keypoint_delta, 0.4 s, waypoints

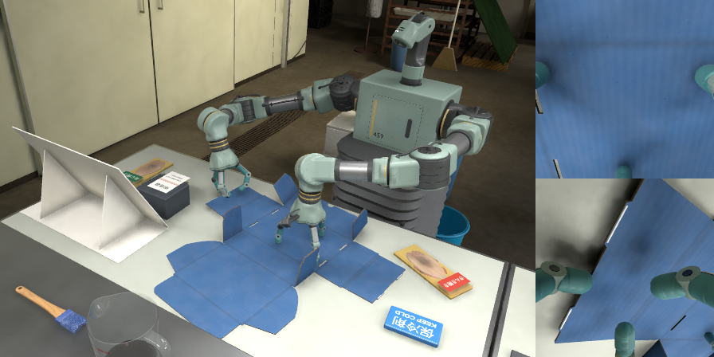R -84 777 1267, 27 93 -24, 69 -36 -62, 50, tips 0 -37 135, 27 16 133, -27 16 132. L 133 787 1031, -1 100 0, -98 -1 22, 132, tips 0 72 147, 66 -37 146, -64 -38 146. Base. Camera 803, 2 49 87, 100 -4 0

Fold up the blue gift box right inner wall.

R481490516565474443538444468t500513496i500500500m500500500 L502517500516500496487499505t500498501i493502502m504503502 B500500500
